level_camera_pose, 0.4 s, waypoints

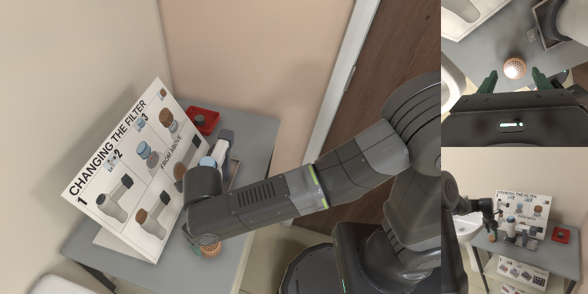R -40 662 282, 0 100 0, 67 0 74, 76. Base. Camera 1558, -1 75 66, 100 2 0
R490665320500600500567500574076 B500500500

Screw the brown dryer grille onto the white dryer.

R490674321
